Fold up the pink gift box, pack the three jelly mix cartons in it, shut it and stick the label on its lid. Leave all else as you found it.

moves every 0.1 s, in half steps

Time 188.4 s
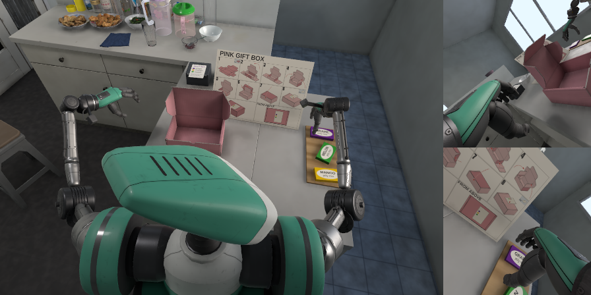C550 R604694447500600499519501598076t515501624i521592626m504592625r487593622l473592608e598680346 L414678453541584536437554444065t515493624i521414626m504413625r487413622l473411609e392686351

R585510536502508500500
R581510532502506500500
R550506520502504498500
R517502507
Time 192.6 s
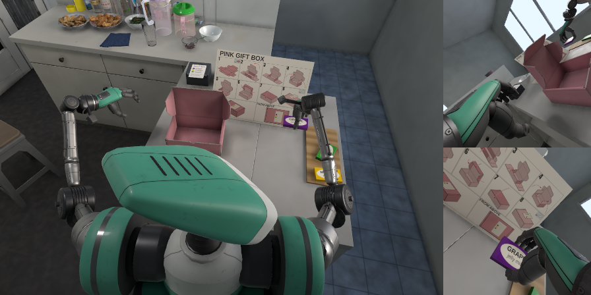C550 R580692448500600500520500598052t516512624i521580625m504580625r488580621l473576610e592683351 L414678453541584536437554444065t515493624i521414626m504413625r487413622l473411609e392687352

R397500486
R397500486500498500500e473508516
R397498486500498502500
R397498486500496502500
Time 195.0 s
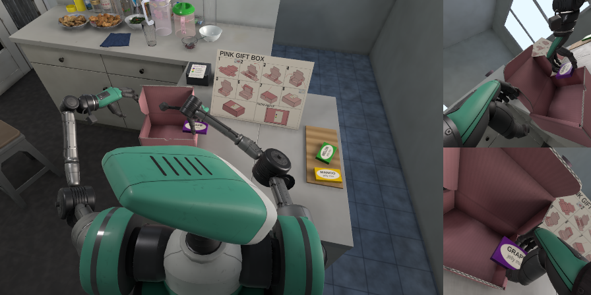C550 R477695443500600500511500599053t515512624i521580625m504580625r487580622l473576610e543666370 L413678453541584536437554444065t515493624i521413626m504413625r487413622l473411609e392687352

hold
R516488479 L474510500498498500500t500505500i500494499m500495500r500495500l500496498
R533478455500498500500 L452520502496496498500
R539476435500494500500 L464522503488490495500i500496500
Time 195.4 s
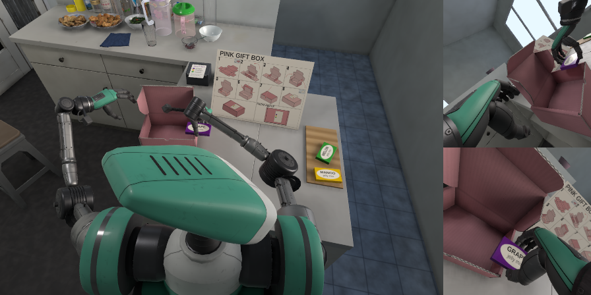C550 R482693437500600500510500599053t515512624i521580625m504580625r487580622l473576610e549668370 L407681453541584534439554442073t515497624i521408625m504409625r487409622l473410609e391686351

R535478425500492500500t501523496i500488498 L488524503479482492500
R522486448498494500500 L500526502475478490500i500501500l499496499
R508494479 L504526504475476488500i500501500
L504528504473476488500
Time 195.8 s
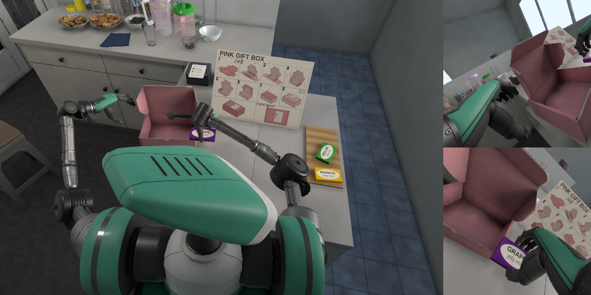C550 R486691429500600500507500600052t515512624i521580625m504580625r487580622l473576610e558671369 L407687454544586525454545424074t515498624i521409625m504409625r487408622l473408608e390687350

L504528504473478490500
L504526504473478490500
L504524504475476490500
L504526504475476490500
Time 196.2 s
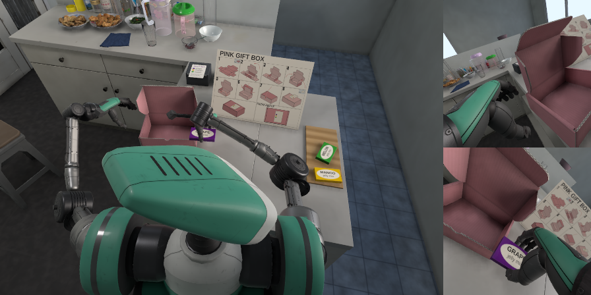C550 R486690429500600500507500600052t515512624i521580625m504580625r487580622l473576610e558670369 L408693454547587516472532409074t515498624i521409625m504409625r487408622l473408608e390688349

L504526504473478488500
L506526504473478488500
L506526504475476490500
L504526504475476490500
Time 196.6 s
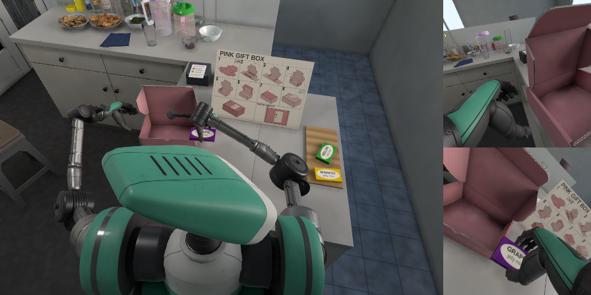C550 R486690429500600500507500600052t515512624i521580625m504580625r487580622l473576610e558670369 L410699455553585507490514402074t515498624i521409625m504409625r487408622l473408608e391689349

L506526502475478490500
L514526501479482492500
L526526500486488495500
L540522499492494497500
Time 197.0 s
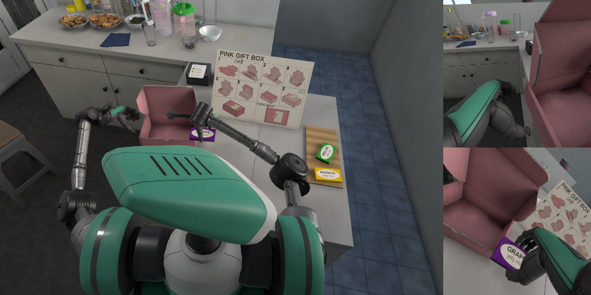C550 R486690429500600500507500600052t515512624i521580625m504580625r487580622l473576610e558670369 L414705455557582502503501400074t515498624i521409625m504409625r487408622l473408608e392690349

L548518498
L550510496
L546502495
L552500494
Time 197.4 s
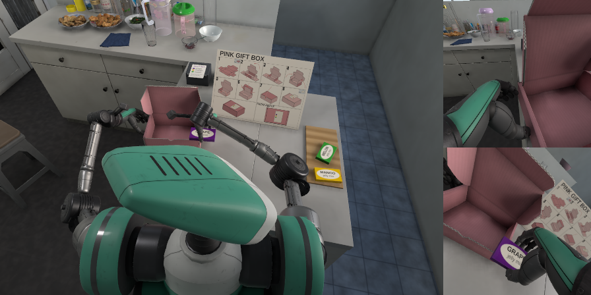C550 R486690429500600500507500600052t515512624i521580625m504580625r487580622l473576610e558670369 L424707454557582502503500400074t515498624i521409625m504409625r487408622l473408608e394693349

L562500493500502500500
L566498493e508506501
L566498493500502500500
Rt502523496m500492498r499497500 L564498491
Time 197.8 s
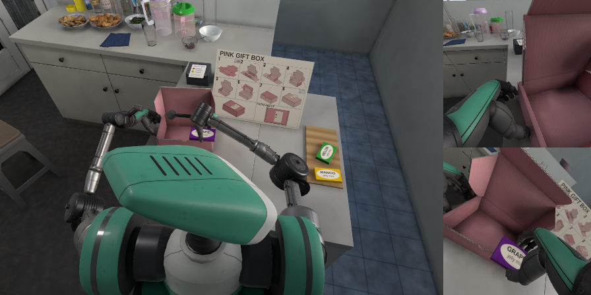C550 R486690429500600500507500600052t515512624i521580625m504580625r487580622l473576610e558670369 L438707453557582501502500400074t515498624i521408625m504409625r487408622l473408608e396695349

L566498491500502500500
L566500493
L564498493500502500500
L556498494
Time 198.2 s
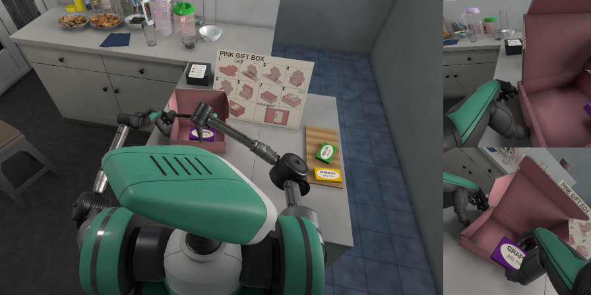C550 R486691429500600500507500600052t516512624i521580625m504580625r486579622l473576610e558670369 L452707451557582500500500400074t515498624i521408625m504409625r487408622l473408608e400697351

L538496495502502500500
L486488499
L434476503502504500500t500496500i500504500m500503500r500502500l500503501
L426468505510508505500t500495500m500501500r500504500
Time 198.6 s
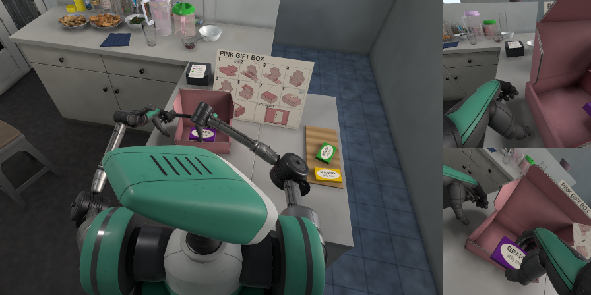C550 R486690429500600500507500600052t516512624i521580625m504580625r486579622l473576610e558670369 L446703452557582500498502400071t515496624i521411625m504410625r487409622l473410609e399696351

L450466504519514509500t501486500i500508500m500504500
Rt499523496r501497500 L470466502525520510500t500499500i500501500m500501500
L476466502529522512500t500501500i500500501m500503500
L478466502529522514500i500498500
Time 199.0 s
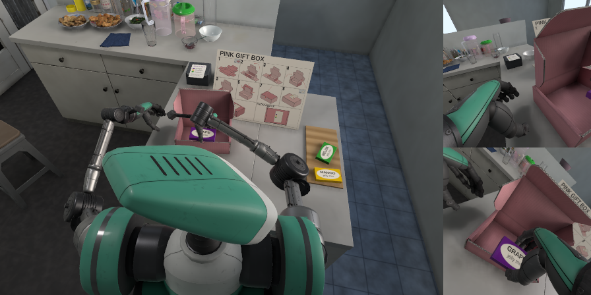C550 R486690429500600500507500600052t516512624i521580625m504580625r487580622l473576610e558670369 L439696453550586509483520404064t515492624i521413626m504412625r487412622l473412610e395694350

L478466502529522514500
L478464502529522512500
L480466503529522512500
L480466503529522512500
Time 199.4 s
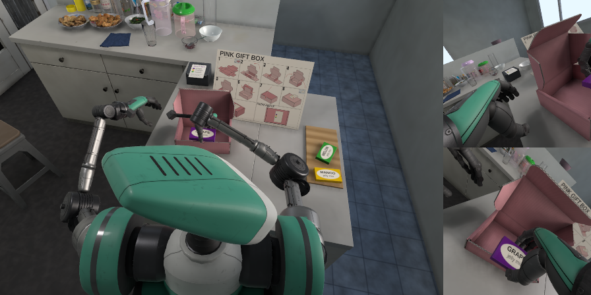C550 R486690429500600500507500600052t516512624i521580625m504580625r487580622l473576610e558670369 L435689454544588520465538414065t515493624i521413625m504413625r487412622l473412610e393692349

L480466501529522512500
L478466502529522512500
L478466502529524514500
L478466502529524514500
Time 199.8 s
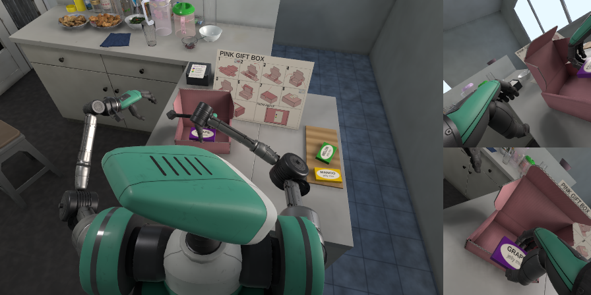C550 R486690429500600500507500600052t516512624i521580625m504580625r487580622l473576610e558670369 L430682455540586532447550432065t515493624i521413625m504413625r487412622l473412610e393690350

L480470501527520512500
L488480501517512507500
hold
hold
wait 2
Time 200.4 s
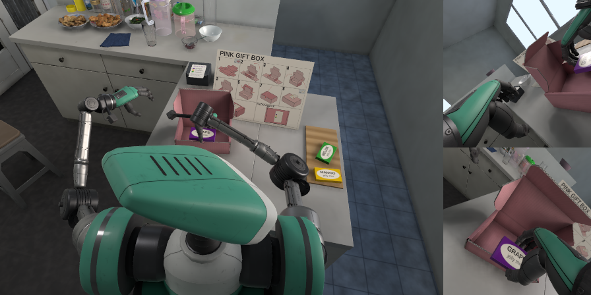C550 R486690429500600500507500600052t516512624i521580625m504580625r487580622l473576610e558670369 L427678455539584538440554441065t515493624i521413625m504413625r487412622l473412610e393689351

hold
L502498498
hold
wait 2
R501512540
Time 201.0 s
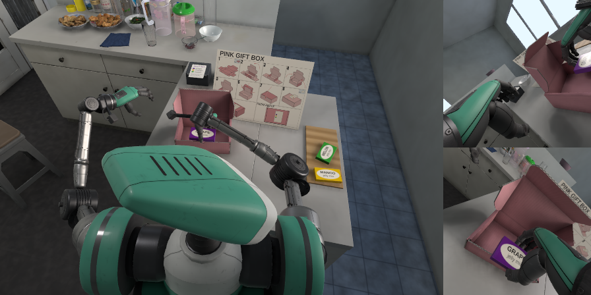C550 R486690429500600500507500600052t516512624i521580625m504580625r487580622l473576610e558670369 L428678455539584538440554441065t515493624i521413625m504413625r487412622l473412610e393689351

R502526580502498500500e476490504
R502544580e474494504
R500556558
R502572532
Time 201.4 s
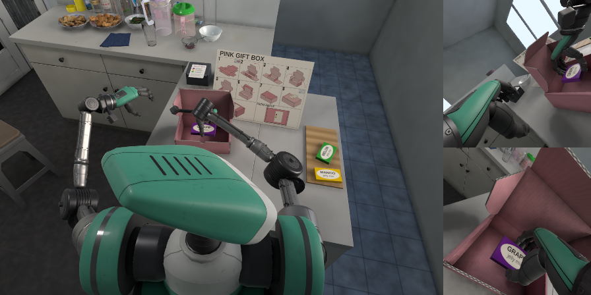C550 R486699444500600499506501600052t516512624i521580625m504580625r487580622l473576610e552670369 L428678455539584538440554441065t515493624i521413625m504413625r487412622l473412610e393689351

R501578512
R502568504
R500546502t499517498i500491499m500495499
R500522500500500500500t500506500i500497500m500498500r500499500
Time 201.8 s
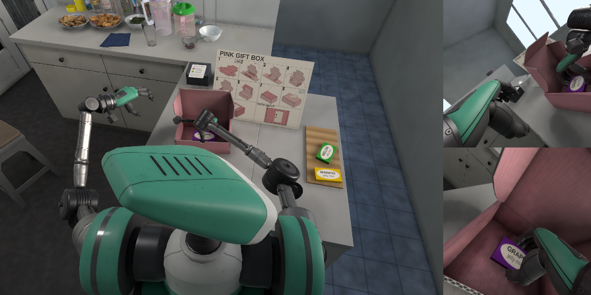C550 R486713446500600500506500600052t515512624i521580625m504580625r487580622l473576610e552676368 L428678455539584538440554441065t515493624i521413625m504413625r487412622l473412610e393689351

R500508498t500499500i500501500m500501500r500501500l500501500
Rt500499500r500502500l500502500
Rt500499500i500502500m500502500r500502500l500503500
Rt500498500i500502500m500502500r500503500l500503500
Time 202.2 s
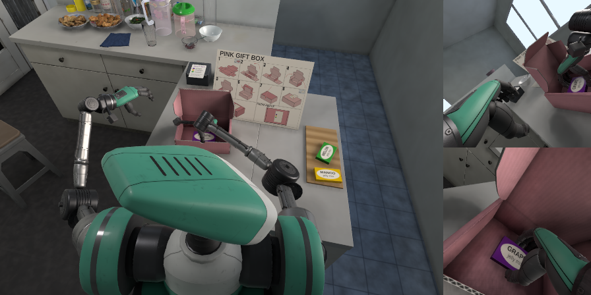C550 R486714446500600500506500600057t515510625i521582625m504582625r487581622l473578610e552677368 L428678455539584538440554441065t515493624i521413625m504413625r487412622l473412610e393689351

Rt500495500i500506500m500506500r500506500l500507500
R500498498t500492500i500509500m500511500r500510500l500513499
Rm500509500l500512498
Rm500504500
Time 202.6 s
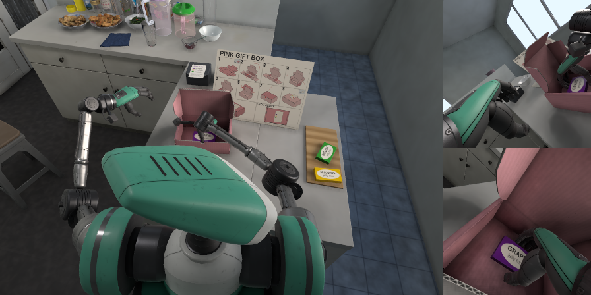C550 R486714445500600500506500600073t515503625i521590625m504591625r487591622l473591608e552677368 L428678455539584538440554441065t515493624i521413625m504413625r487412622l473412610e393689351

Rt500499500l500502499
hold
hold
Rl499503499
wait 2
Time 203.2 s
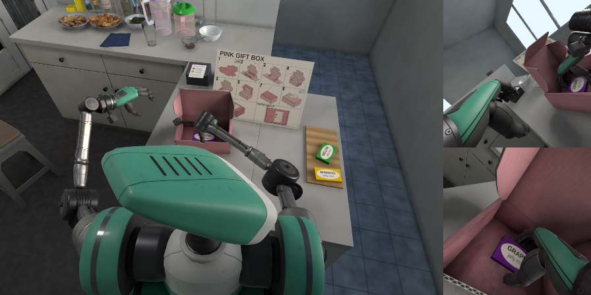C550 R486714445500600500506500600074t515502625i521591625m504591625r487592622l473592608e552677368 L428678455539584538440554441065t515493624i521413625m504413625r487412622l473412610e393689351

R500494500
R500468498
R500440494
R499418486e507464510
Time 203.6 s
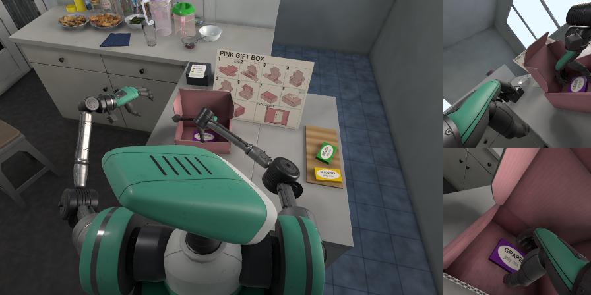C550 R486708445500600500506500600074t515502625i521591625m504591625r487592622l473592608e552674368 L428678455539584538440554441065t515493624i521413625m504413625r487412622l473412610e393689351

R500410476t500499500i500501500m500501500r500501499l499502499e511460509
R511422459
R524442444
R541466433498498500500
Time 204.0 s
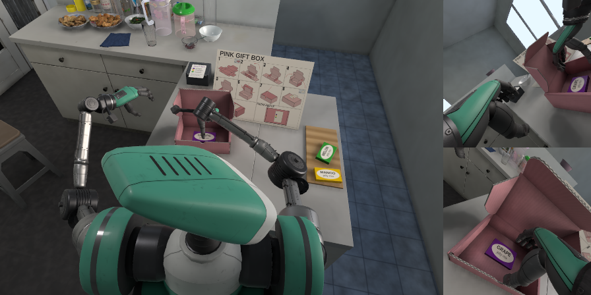C550 R488692437500600501506499600076t515501625i521592625m504592625r487593621l473591609e558669369 L428678455539584538440554441065t515493624i521413625m504413625r487412622l473412610e393689351

R555482432498496500500
R574492448498490500500
R590498469498484500500
R599500485498482498500e593508459
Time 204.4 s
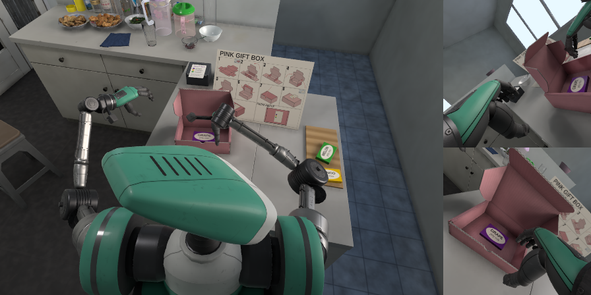C550 R503689426499600501499499600076t515501625i521592625m504592625r487593621l473591609e575673364 L428678455539584538440554441065t515493624i521413625m504413625r487412622l473412610e393689351

R601502488498480498500e591502453
R602500490498480500500
R602502490500480500500
R602502494500478500500
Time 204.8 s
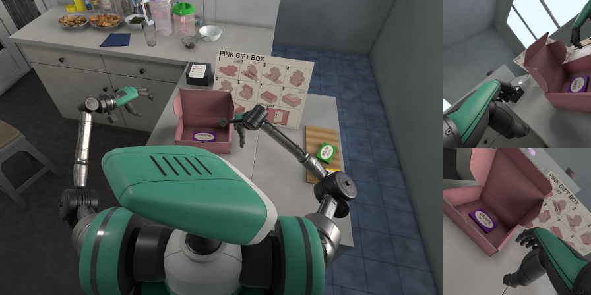C550 R525689424500600501484499599076t515501625i521592625m504592625r487593621l473591609e593674353 L428678455539584538440554441065t515493624i521413625m504413625r487412622l473412610e393689351

R602502496500476500500
R602504496500476500500
R602506496500476500500
R602506498498474500500
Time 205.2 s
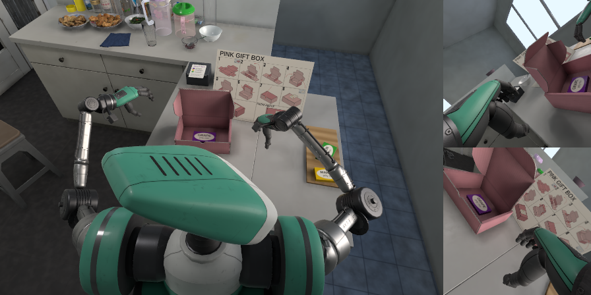C550 R547691423500600501466499594076t515501625i521592625m504592625r487593621l473591609e606674339 L428678455539584538440554441065t515493624i521413625m504413625r487412622l473412610e393689351

R602506500498474500500
R600506501500474500500e531484456
R600506501502474498500
R602506500500474498500
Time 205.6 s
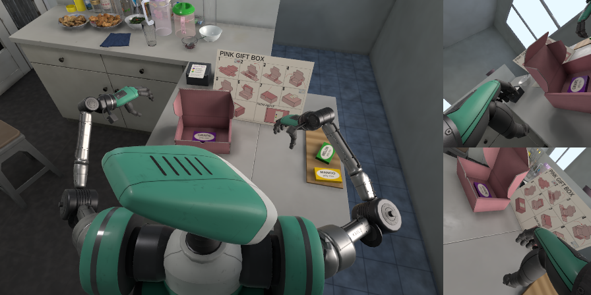C550 R569692424500600500448500585076t515501625i521592625m504592625r487593621l473591609e613671330 L428678455539584538440554441065t515493624i521413625m504413625r487412622l473412610e393689351

R602508498500474500500
R602508498500474500500
R602506498500474498500
R600506501500472498500
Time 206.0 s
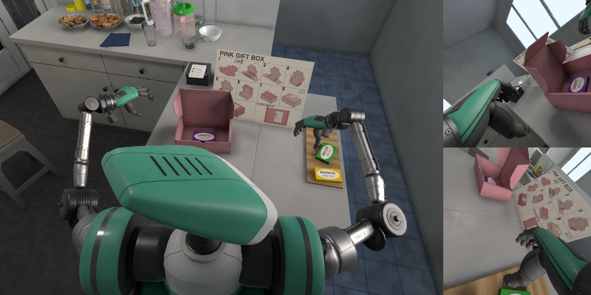C550 R591694423500600500432500574076t515501625i521592625m504592625r487593621l473591609e614670328 L428678455539584538440554441065t515493624i521413625m504413625r487412622l473412610e393689351

R600508501500472498500
R600508501500474498500
R594506499500476498500
R558504498500484498500
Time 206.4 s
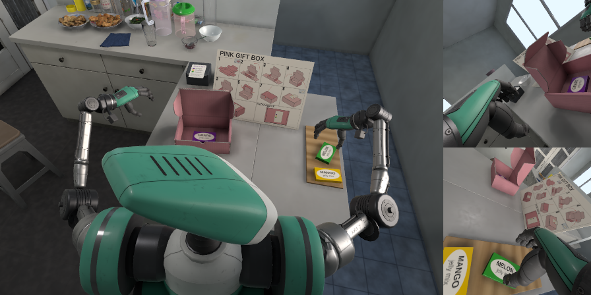C550 R613695424499600500419499559076t515501625i521592625m504592625r487593621l473591609e610668336 L428678455539584538440554441065t515493624i521413625m504413625r487412622l473412610e393689351

hold
hold
R500498500
hold
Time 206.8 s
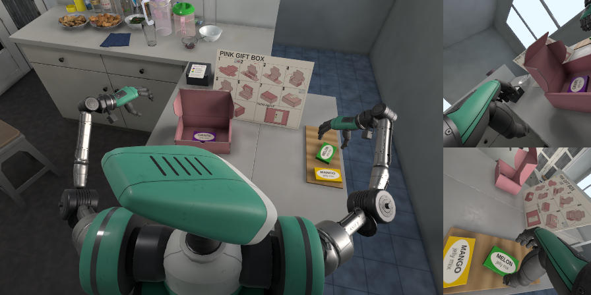C550 R615696423500600500418500557076t515501625i521592625m504592625r487593621l473591609e610667337 L428678455539584538440554441065t515493624i521413625m504413625r487412622l473412610e393689351

R500504500
R502530498
R506556498
R506564498
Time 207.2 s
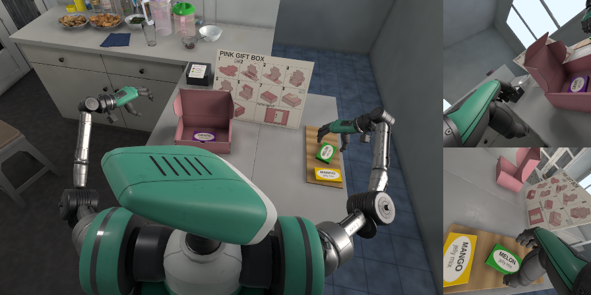C550 R616702423500600500418500557076t515501625i521592625m504592625r487593621l473591609e610669336 L428678455539584538440554441065t515493624i521413625m504413625r487412622l473412610e393689351

R504556500500498500500
R502544500e500508496
R500534500
R502518498
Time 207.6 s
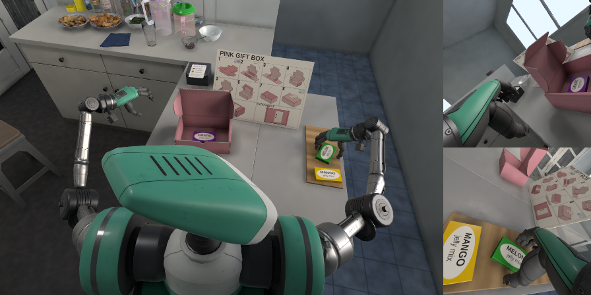C550 R616712423500600500417500556076t515501625i521592625m504592625r487593621l473591609e609672335 L428678455539584538440554441065t515493624i521413625m504413625r487412622l473412610e393689351

R500506498
hold
Rt500502500i500497500m500497500r500496500l500497501
Rt500508500i500491500m500492500r500490500l500492501
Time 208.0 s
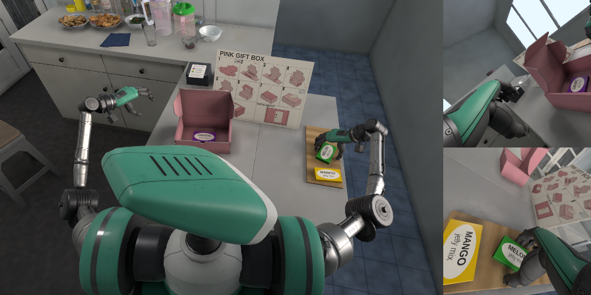C550 R616713423500600500417500556074t515502625i521590625m504591625r487591621l473588609e610672335 L428678455539584538440554441065t515493624i521413625m504413625r487412622l473412610e393689351

Rt500511500i500487500m500488500r500487500l500489500
Rt500511500i500488500m500488500r500488500l499493499
Rt500510500i500495500m500495500r500495500
Rt500499500i499500500r501500500l499501499
Rt500507500i500497500m500499500r501500500l500499500
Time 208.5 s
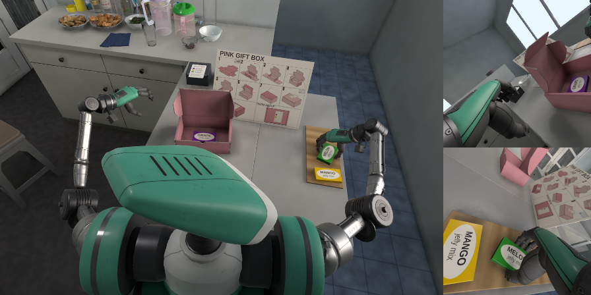C550 R616713423500600500417500556056t516509625i521581625m504581626r487580621l472579609e610672335 L428678455539584538440554441065t515493624i521413625m504413625r487412622l473412610e393689351

Rt500516498i500491499m500496499r500498500
Rt501523497i500488499m500495499
Rt501521497m500494499r500497500
Rt500522496i500486498m500492498l500497500
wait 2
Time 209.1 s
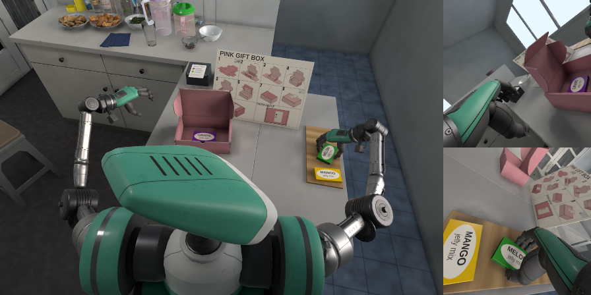C550 R616713423500600500417500556052t516512624i521579625m504580625r487580621l473576609e610672335 L428678455539584538440554441065t515493624i521413625m504413625r487412622l473412610e393689351

Rr500497500
R500494500
R498472500
R490446501500504500500
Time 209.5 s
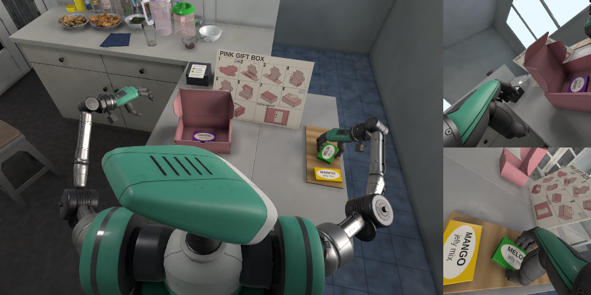C550 R616711423500600500417500556052t516512624i521579625m504580625r487580622l473575609e610672335 L428678455539584538440554441065t515493624i521413625m504413625r487412622l473412610e393689351

R466434501500512500500
R438436501500520500500
R420448502500524500500
R410460505500526502500
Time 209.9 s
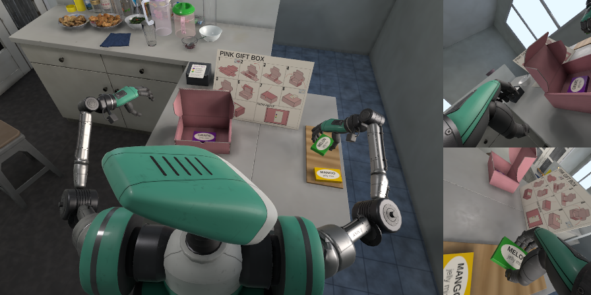C550 R605698424501600500425501566052t516512624i521579625m504580625r487580622l473575609e613670330 L428678455539584538440554441065t515493624i521413625m504413625r487412622l473412610e393689351

R404474505500524502500
R400486503500524502500e505498490
R398492504500524502500
R396492504500524502500
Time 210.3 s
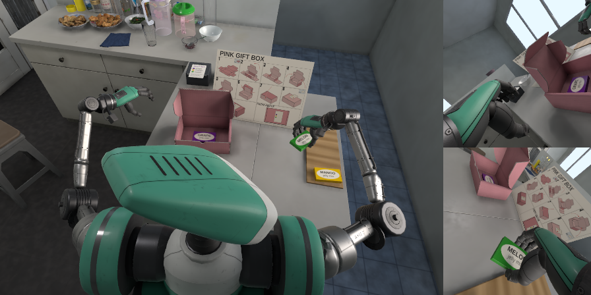C550 R583694425501600500439500579052t516512624i521579625m504580625r487580622l473575609e614670328 L428678455539584538440554441065t515493624i521413625m504413625r487412622l473412610e393689351

R396494504500524502500
R398492506500524502500
R398492506500524502500
R398492504500524500500
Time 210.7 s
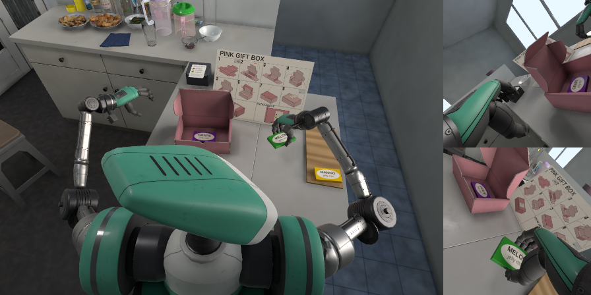C550 R561693426500600500454500589052t516512624i521579625m504580625r487580622l473575609e610673334 L428678455539584538440554441065t515493624i521413625m504413625r487412622l473412610e393689351

R398492504500524500500
R396492506500524502500e460502553
R396492506500524502500
R398492504500524500500
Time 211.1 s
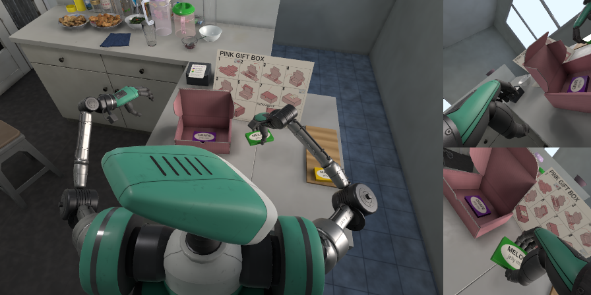C550 R539691427499600500471500596052t516512624i521579625m504580625r487580622l473575609e601674346 L428678455539584538440554441065t515493624i521413625m504413625r487412622l473412610e393689351

R398494506500522500500
R398496508500522500500
R398498508500522500500
R398498508500522500500
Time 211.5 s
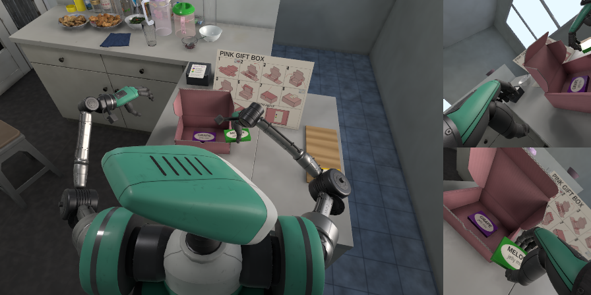C550 R517691428500600499488500599052t516512624i521579625m504580625r487580622l473575609e586674358 L428678455539584538440554441065t515493624i521413625m504413625r487412622l473412610e393689351

R398498510502522500500
R401500511502520500500e411482541
R412506525500516500500
R425512542500512500500
